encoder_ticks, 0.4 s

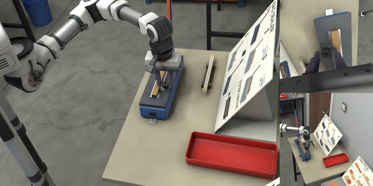R joints -26 99 79 108 78 98 50, 650 -225 98, 0 1 -100, -72 69 1, 36. Torso joints 565. Base. Camera 224 -1037 941, 27 67 -69, 86 -48 -14
1754,3176,2951,3273,2936,3159,2620,36,565,0,0,2048

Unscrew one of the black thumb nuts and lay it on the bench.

1753,3184,2957,3272,2929,3150,2543,14,565,0,0,2048
